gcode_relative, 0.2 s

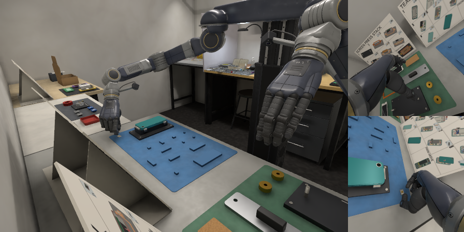R 556 -303 17, 0 0 -100, 57 82 0, 9, tips 18 30 106, 18 63 108, 6 43 75, -10 40 66, -21 39 60. L 430 268 193, 0 0 -100, -100 0 0, 96, tips 15 12 123, 21 -106 124, 4 -106 125, -13 -107 122, -28 -104 102. Base. Camera 836 436 386, -57 -73 -38, -77 63 -5

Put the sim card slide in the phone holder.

T1 G91 G1 X-0.1 Y-1.0 Z0.3 A0.0 B0.2 C-7.9 S8.9
